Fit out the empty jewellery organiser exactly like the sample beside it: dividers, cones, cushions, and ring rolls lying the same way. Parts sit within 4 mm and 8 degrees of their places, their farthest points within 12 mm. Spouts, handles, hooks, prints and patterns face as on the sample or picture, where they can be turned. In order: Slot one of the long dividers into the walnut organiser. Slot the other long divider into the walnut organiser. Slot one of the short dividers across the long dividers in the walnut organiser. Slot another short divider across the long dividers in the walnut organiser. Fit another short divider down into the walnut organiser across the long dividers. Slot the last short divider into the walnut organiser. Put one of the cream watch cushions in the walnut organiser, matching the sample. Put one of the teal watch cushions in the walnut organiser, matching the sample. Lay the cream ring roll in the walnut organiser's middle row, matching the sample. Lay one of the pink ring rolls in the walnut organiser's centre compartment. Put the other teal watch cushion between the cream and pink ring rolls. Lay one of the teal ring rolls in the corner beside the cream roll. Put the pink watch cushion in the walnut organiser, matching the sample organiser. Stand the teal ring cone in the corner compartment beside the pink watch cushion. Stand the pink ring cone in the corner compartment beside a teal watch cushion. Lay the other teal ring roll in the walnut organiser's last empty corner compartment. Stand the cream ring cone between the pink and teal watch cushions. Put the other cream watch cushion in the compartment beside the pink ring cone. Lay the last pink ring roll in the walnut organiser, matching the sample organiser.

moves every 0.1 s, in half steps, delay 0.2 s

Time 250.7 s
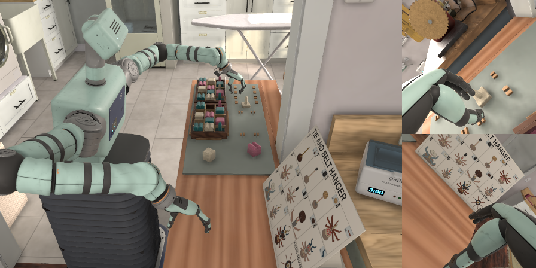C535 R485675395500600500600500492080t513490603i518589604m503590605e393610378 L539686609499600500400499497027t513481604i518441605m504440605e446646634

L518514504502496499500
L504508501502496499500
hold
hold
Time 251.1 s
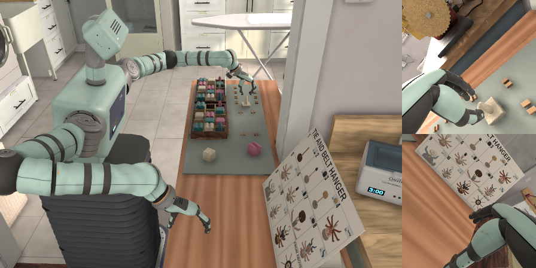C535 R485675395500600500600500492080t513490603i518589604m503590605e393610378 L550690610499600499400499494027t513481604i518441605m504441605e455652629

hold
L498504501
L498512501
L498520501
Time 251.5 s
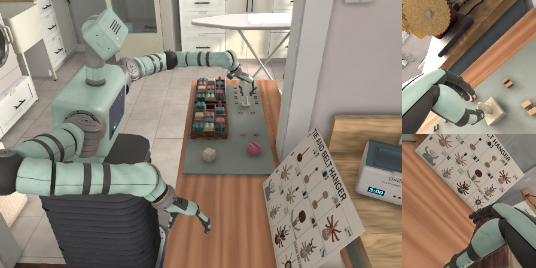C535 R485675395500600500600500492080t513490603i518589604m503590605e393610378 L550690610500600500400500493027t513481604i518440605m504441605e455652628

L498524501501500497500t500497500i500502500m500502500
L498520501t500495500i500504500m500504500
L498512501i500504500
L498504501t500496500i500504500m500504500
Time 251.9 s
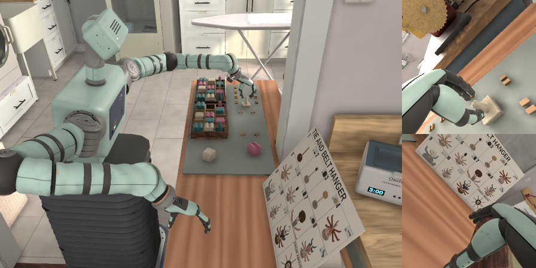C535 R485675395500600500600500492080t513490603i518589604m503590605e393610378 L550695610500600500400500493027t513481604i518441605m504441605e455654628

Lt500496500i500504500m500504500
Li500504500m500504500
Lt500496500i500505500m500504500
L497486499t500496500i500505500m500504500
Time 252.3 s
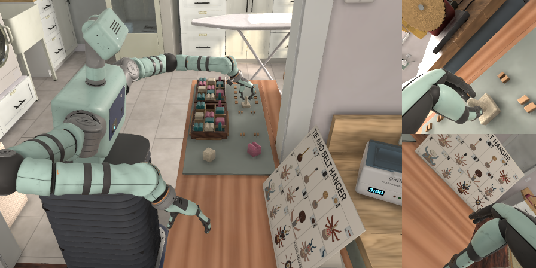C535 R485675395500600500600500492080t513490603i518589604m503590605e393610378 L550697611501600501400501493017t513475604i518446605m504446605e454655628

L497474497498502501500t500496500i500505500m500504500
L484460485497502503500t500501500i500500499m500504500
L470450468496504506500m500504501
L453456451496506506500t500498499i500501499m500501500
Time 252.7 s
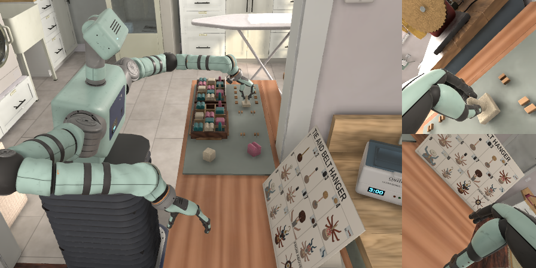C535 R485675395500600500600500492080t513490603i518589604m503590605e393610378 L550695610500600500400500493009t513472605i518450606m504451605e455654628

L442464438493506505500t500492498i500505499
L436470434493504505500t501488497i499507499m500501498
L435472432494504506500t501487496i499508498m500502498
L435474430494506506500m500503498
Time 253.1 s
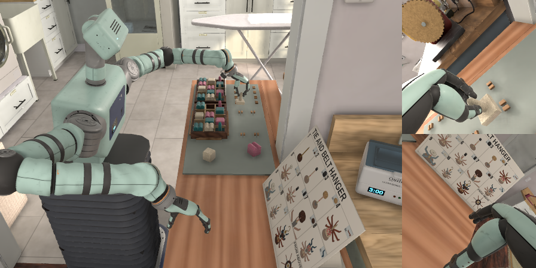C535 R485675395500600500600500492080t513490603i518589604m503590605e393610378 L540686600497600497400497497009t513473604i518450605m504452606e451648632

L435474430494506506500t501489497i500508497
L437480431494506506500t501490497
L441490436494506506500
L456512454494504506500
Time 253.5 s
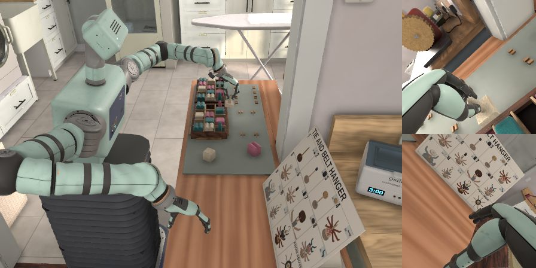C535 R485675395500600500600500492080t513490603i518589604m503590605e393610378 L526681585493600493400493501007t512471604i518451605m503452605e447642634

L474530473494504506500
L488530489
L495520498
L498510501
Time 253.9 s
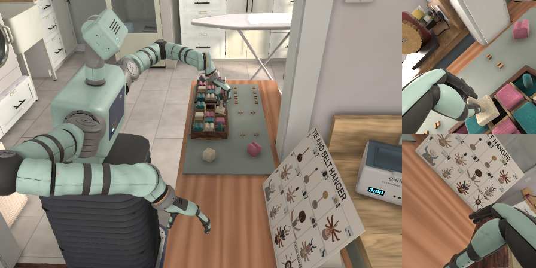C535 R485675395500600500600500492080t513490603i518589604m503590605e393610378 L517683574488599490401489505007t512471604i518451605m503452605e447642634

hold
L498496501
hold
hold
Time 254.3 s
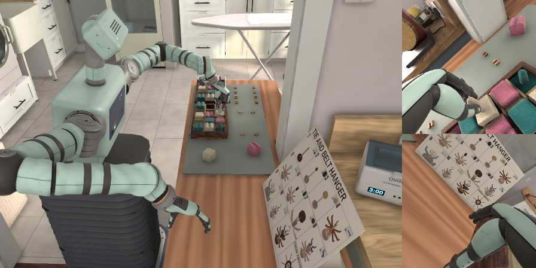C535 R485675395500600500600500492080t513490603i518589604m503590605e393610378 L516687574488599489401488505007t512471604i518451605m503452605e447643634

hold
L496496501494488494500
L494496502488478489500
L497502503493484492500
L499506504t503490497i499508497
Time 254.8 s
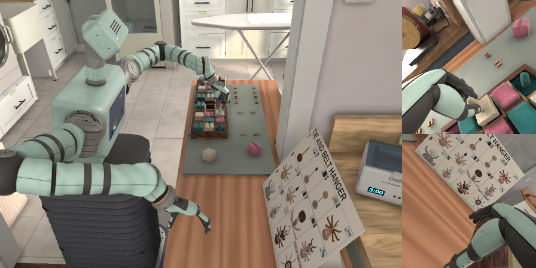C535 R485675395500600500600500492080t513490603i518589604m503590605e393610378 L516686574491599485400491499007t512471604i518451605m503452605e446643635

L501510504
L503510503
L498512501503500497500
L493514498507500491500t502491497
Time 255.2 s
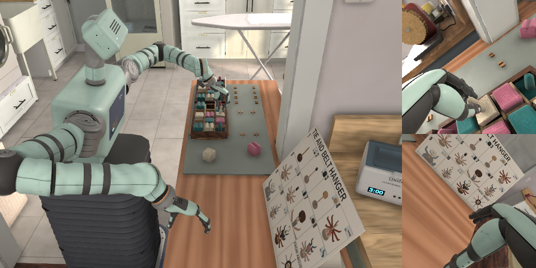C535 R485675395500600500600500492080t513490603i518589604m503590605e393610378 L517689574494598483400493495007t513471604i518451605m503452605e444644635

L492516494511500488500t501493498i499506498m500502499
L491518493512500487500
L491514493511500488500
L492510496509500490500t501494499i499505499m500501500
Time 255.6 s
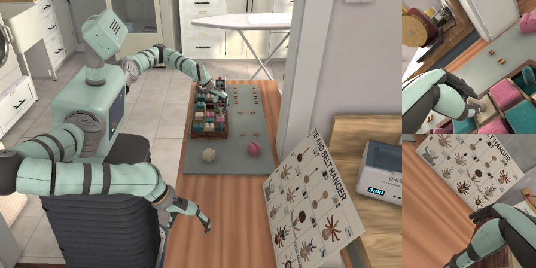C535 R485675395500600500600500492080t513490603i518589604m503590605e393610378 L516692574501599489400500495007t513472604i518451605m503452605e444646635

L496506499504500494500t500498500i500502500
L497502499t500501500i500499500m500499500
Lm500498500
L498500501t500502500i500498500m500497500
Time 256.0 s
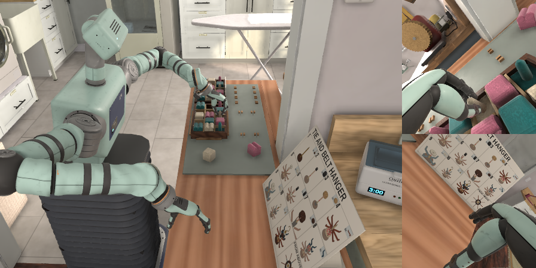C535 R485675395500600500600500492080t513490603i518589604m503590605e393610378 L515695573507600494400507495008t512473605i518451606m503452605e444649635

Lt500502500i500497500m500497500
Lt500506500i500494500m500494500
Li500494500m500493500
L498496501i500495500
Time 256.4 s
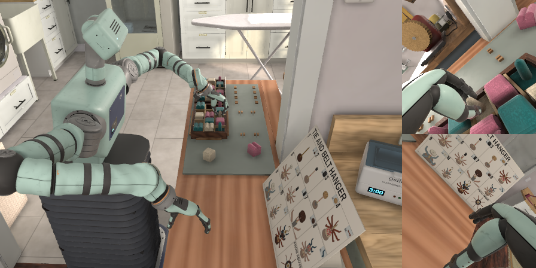C535 R485675395500600500600500492080t513490603i518589604m503590605e393610378 L515695573507600494400507495013t512474605i518448605m503449605e444650635

hold
hold
L498488501500502500500
L497478499500506500500
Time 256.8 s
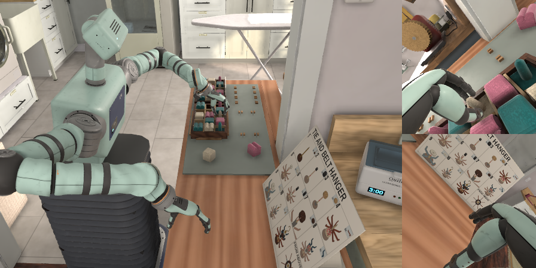C535 R485675395500600500600500492080t513490603i518589604m503590605e393610378 L515695573507600494400507495023t512479605i518443605m503443605e444650635

L493468481503512501500t500506500i500494500m500494500
L488462455503518501500t500511500i500489500m500488500
L486470431503522501500t500512500i500488500m500488500
L482482413503522501500
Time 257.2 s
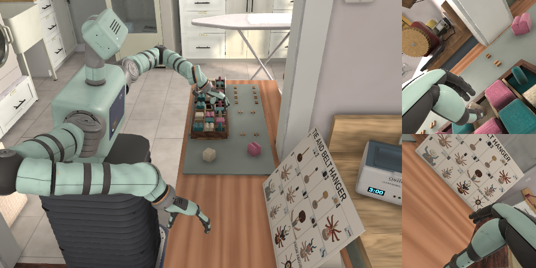C535 R485675395500600500600500492080t513490603i518589604m503590605e393610378 L514690570506600495400506502029t512481605i518440605m503440605e445647635

L480492403503522501500
L480496401503524501500
L478494402501524502500
L478494402501522502500
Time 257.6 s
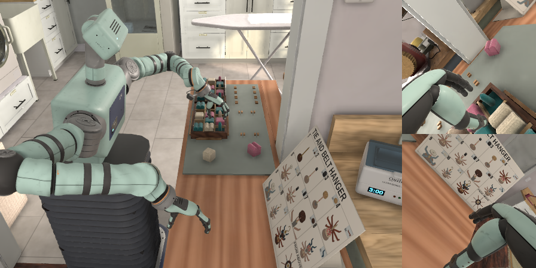C535 R485675395500600500600500492080t513490603i518589604m503590605e393610378 L511687553504600496401505516048t512491605i518430605m503430605e456653627

L478496404503522501500
L478496404501524502500
L479496406501524504500e550522421
L480500407501522504500
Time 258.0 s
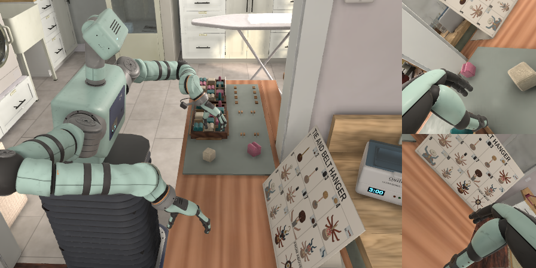C535 R485675395500600500600500492080t513490603i518589604m503590605e393610378 L506687528503600498407503536049t512492605i518430605m503430605e471659613

L481512424501522502500
L486526448502524499500
L493528473500518500500
L495522493498510501500
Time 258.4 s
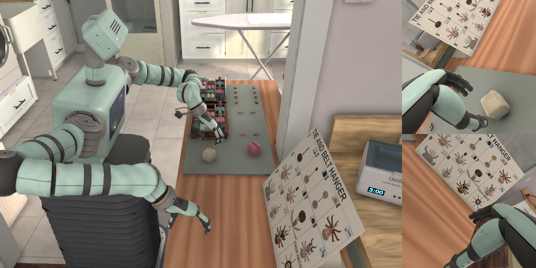C535 R485675395500600500600500492080t513490603i518589604m503590605e393610378 L502689510500600500415500552049t512492605i518430605m503430605e480663596

L496512501
L499502503
L499498503500500500500
hold
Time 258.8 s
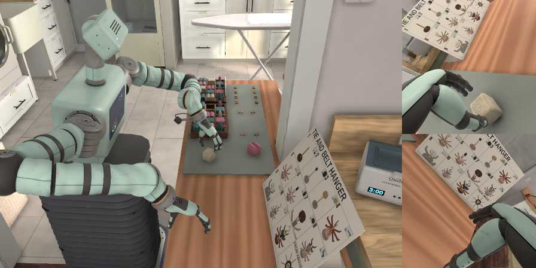C535 R485675395500600500600500492080t513490603i518589604m503590605e393610378 L501694507500600500418500558049t512492605i518430605m503430605e480667594

hold
hold
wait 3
L497510503
L498522505t501497500i500503500m500503500
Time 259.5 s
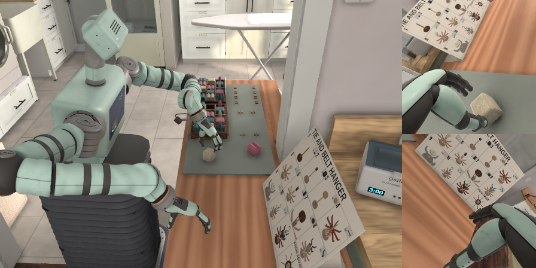C535 R485675395500600500600500492080t513490603i518589604m503590605e393610378 L502694507500600500418500558049t512492605i518430605m503430605e479667594

L499524504500498500500t501492500i500508500m500508500
L499520503t501498500i500501500m501500500
L496512501t500494500i500503500m500501500
Lt500497500i500504500m500503500
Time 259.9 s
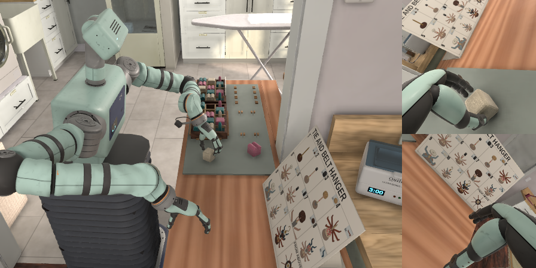C535 R485675395500600500600500492080t513490603i518589604m503590605e393610378 L502699508500600500418500557041t513488605i518434606m503434605e478670594

Lt500496500
L499494503t500496500i500506500m500505500
L499484503t500496500m500505500
L499470503t500495499m500501500
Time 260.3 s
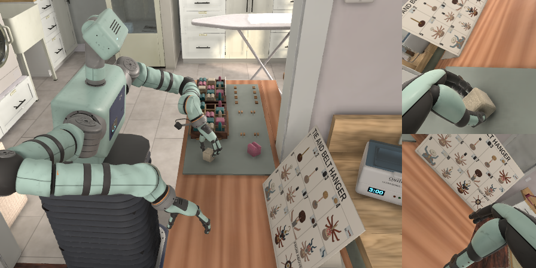C535 R485675395500600500600500492080t513490603i518589604m503590605e393610378 L501700508500600500418500557036t513485605i518437606m503436605e477671594

L499448509500506500500t500493499i499505499m500502500
L499432522502512499500t500493499
L499442551504518499500
L500462585504524499500i500504499m500502499e461474582
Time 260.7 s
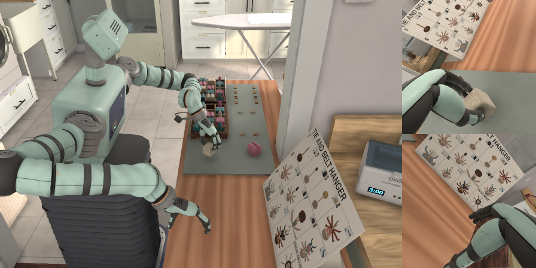C535 R485675395500600500600500492080t513490603i518589604m503590605e393610378 L501692509500600500420500560030t513482605i518440606m503438605e479667595

L500480602504528499500t500495499e440484594
L500490606506528498500i500504499e430482591
L501494606506528498500m500502500e424478584
L501496604506528498500e422474574
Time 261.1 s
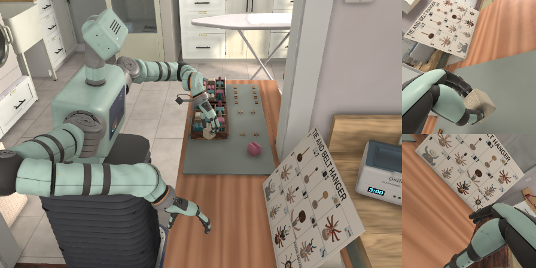C535 R485675395500600500600500492080t513490603i518589604m503590605e393609378 L502685527502600503432499574027t513480604i518441605m503440605e472660611

L501496606506526498500e422470566
L501496606506526500500e426466554
L501496604506528500500i500503500e431464544
L500496606506528498500t500497500m500501500e436466534
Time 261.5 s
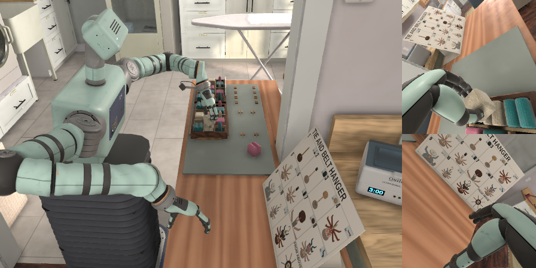C535 R485675395500600500600500492080t513490603i518589604m503590605e393610378 L503684551504600506449497586026t513480604i517442605m503440605e454654628

L500496606506528498500t500498500e442470527
L501496604506528500500e455478518
L501496604506528500500e462484513
L499500600508526499500i500502500e475496507
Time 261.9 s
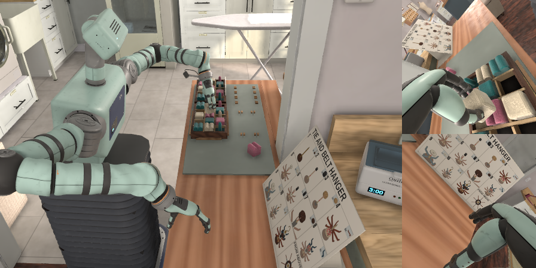C535 R485675395500600500600500492080t513490603i518589604m503590605e393610378 L503683574507599508469495595027t513481605i518442605m503440605e439646637

L498512584508526499500t500498500e486508503
L497522565506528500500e497516499
L498526537506528500500e508516497
L498522513506526498500e515516495
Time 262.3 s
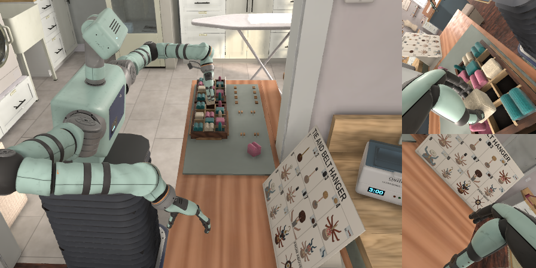C535 R485675395500600500600500492080t513490603i518589604m503590605e393609378 L504685594510599510489491599028t512482605i518441606m503440605e432645639

L499512503504516499500
hold
hold
hold
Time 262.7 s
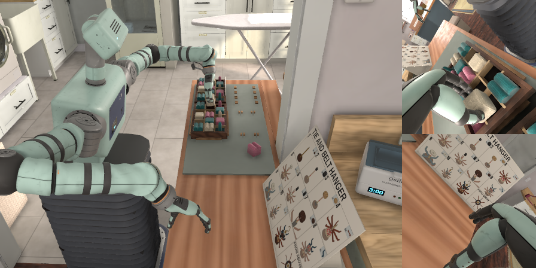C535 R485675395500600500600500492080t513490603i518589604m503590605e393609378 L504689597513599511504489599029t512482605i518442606m503440605e434648638

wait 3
L497498499
hold
hold
L497500497501500502500
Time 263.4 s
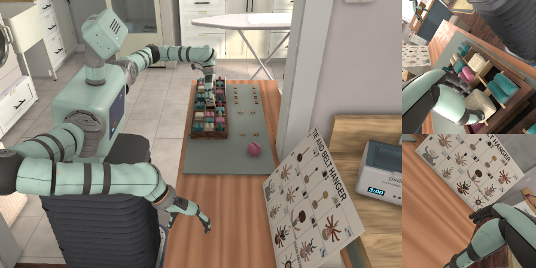C535 R485675395500600500600500492080t513490603i518589604m503590605e393609378 L504689597513599511504488599029t512482605i518442606m503440605e434648638

L494506494
L494510494
L494510496
L496512499497500503500
L501514502493500509500
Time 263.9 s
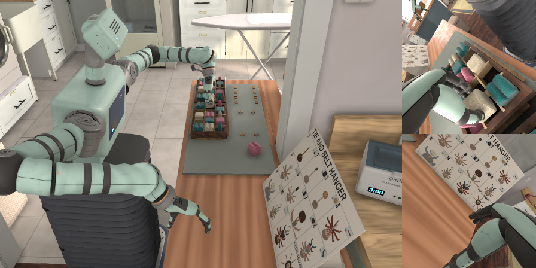C535 R485675395500600500600500492080t513490603i518589604m503590605e393609378 L504691596512599512504488599029t512482605i518442606m503440605e434648638

L504516505489500512500
L505518507488500513500
L505514507489500512500
L501508504493500509500
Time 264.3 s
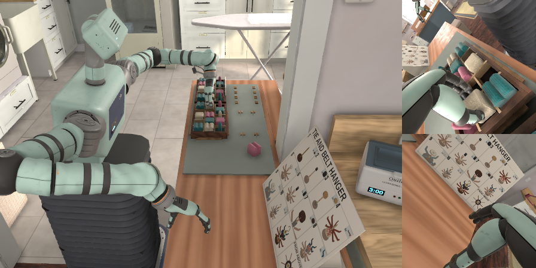C535 R485675395500600500600500492080t513490603i518589604m503590605e393609378 L504694596506600507505493600029t512482605i518441606m503440605e436651637

L498504501t500500499i500499499m500499500
L498500501t500505500i500493500m500494500
Lt500508500i500490500m500491500
L498498501t501507500i500490500m500491500
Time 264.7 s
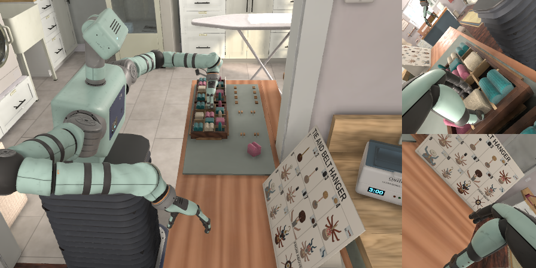C535 R485675395500600500600500492080t513490603i518589604m503590605e393609378 L504697597499600501505499600029t512482605i518441606m503440605e438654636

hold
Li500498500m500498500
L498496501t500501500
L498484501
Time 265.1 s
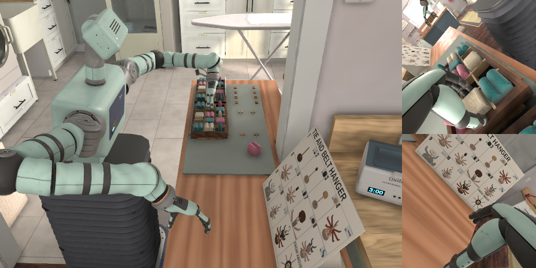C535 R485675395500600500600500492080t513490603i518589604m503590605e393609378 L504697597499600501505499600047t513490605i518431606m503431605e438654636

L497470499500498500500t500501500i500499500m500499500
L499454496500492500500
L502444493500486500500
L509450478500476500500
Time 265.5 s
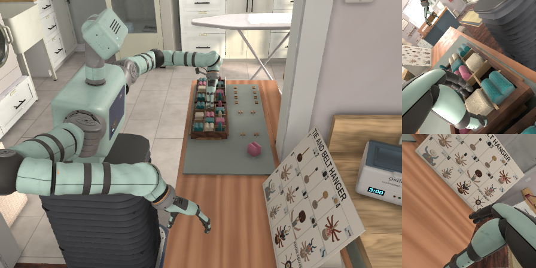C535 R485675395500600500600500492080t513490603i518589604m503590605e393609378 L504694597499600501504499600048t513491605i518431606m503430605e438652636

L518464462498468501500
L524480453497464499500
L525492451499464498500
L526498448499464498500
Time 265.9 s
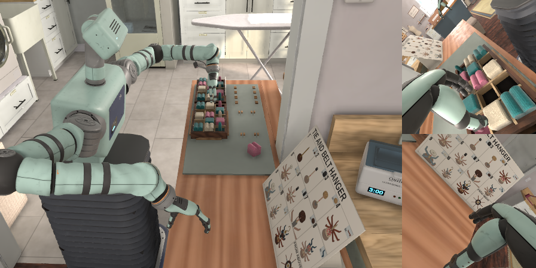C535 R485675395500600500600500492080t513490603i518589604m503590605e393609378 L507685592499600501487499599049t513491605i518430606m503429605e438646637

L526502448499464498500
L526502448499462498500
L526502448499462498500
L526504448500464500500
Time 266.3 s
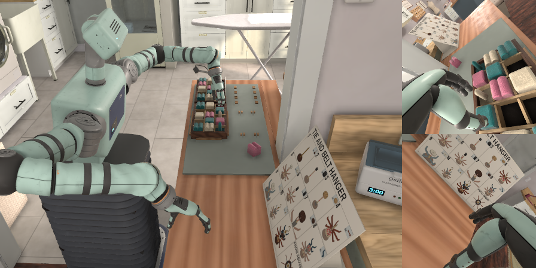C535 R485675395500600500600500492080t513490603i518589604m503590605e393609378 L513684581499600501460499592049t513491605i518430606m503429605e442647636

L526504446500464500500
L526502446499464498500
L526502448499464498500
L526502448499464498500
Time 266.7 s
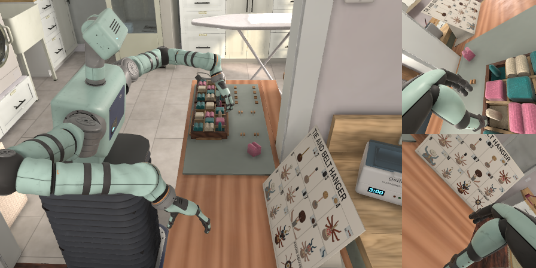C535 R485675395500600500600500492080t513490603i518589604m503590605e393609378 L519686569498600501436498576049t513491605i518430606m503429605e449649632

L524502449499462498500
L524502449499462498500e549526459
L526502448499464498500
L526502448499464498500
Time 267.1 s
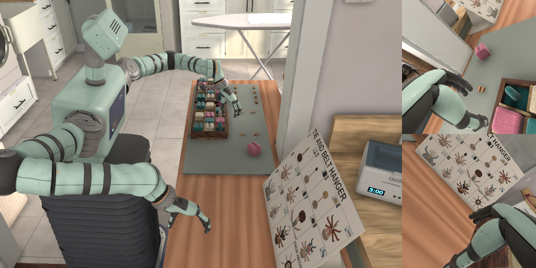C535 R485675395500600500600500492080t513490603i518589604m503590605e393609378 L525687559499600500419499558049t513491605i518430606m503429605e459652626

L524500449500464500500
L524502449500464500500
L525502451499462498500
L525502451499462498500
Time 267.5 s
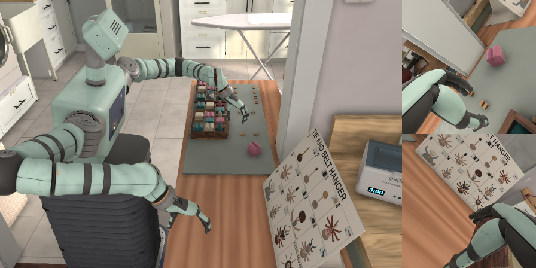C535 R485675395500600500600500492080t513490603i518589604m503590605e393610378 L531688547499600500406499533049t513491605i518430606m503429605e470656615

L524502449500464500500
L524502449500464500500
L525502451499464498500
L525502451499464498500
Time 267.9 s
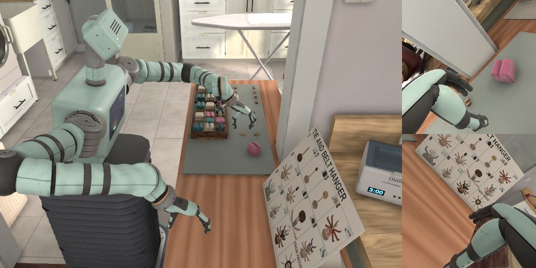C535 R485675395500600500600500492080t513490603i518589604m503590605e393610378 L537689536499600500400499505049t513491605i518430606m503429605e480657601

L524502449499464498500
L525504451499464498500
L523508456500464500500
L515512469500464500500
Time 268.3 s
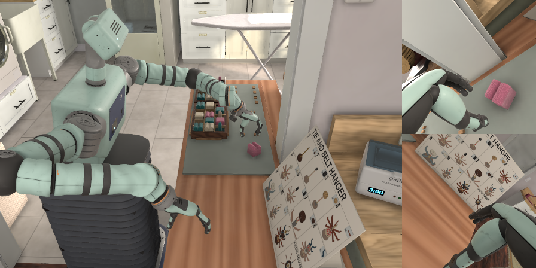C535 R485675395500600500600500492080t513490603i518589604m503590605e393610378 L544690522499600500403499474049t513491605i518430606m503429605e487657583

L506514487499466498500
L499508498499480498500
hold
hold
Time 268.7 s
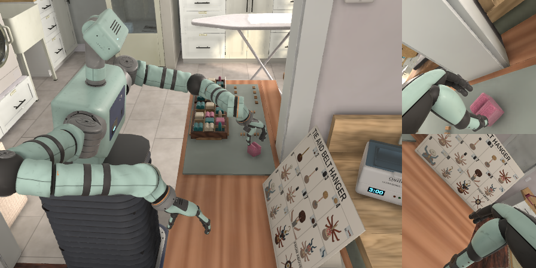C535 R485675395500600500600500492080t513490603i518589604m503590605e393610378 L548693515499600500414499449049t513491605i518430606m503429605e490656568

L499498503500500500500
hold
hold
hold
